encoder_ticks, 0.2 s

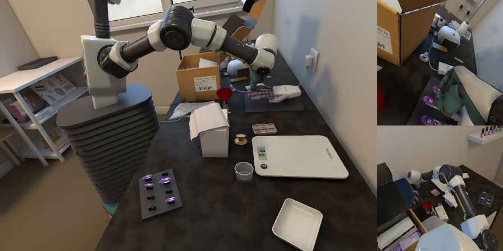R joints -36 129 65 5 58 86, 573 -433 800, -12 3 -99, 64 77 -5, 1, tips 18 33 107, 19 54 106, 7 44 66, -10 42 59, -21 41 53. Torso joints 137. Base. Camera -5 -1057 1195, 31 78 -55, 87 -46 -16
1639,3512,2792,2110,2713,3031,1,18,33,107,19,54,106,7,44,66,-10,42,59,-21,41,53,137,0,0,2048

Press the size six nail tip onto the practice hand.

1633,3522,2787,2099,2710,3043,0,18,39,105,19,53,107,7,45,66,-10,42,59,-21,41,54,137,0,0,2048
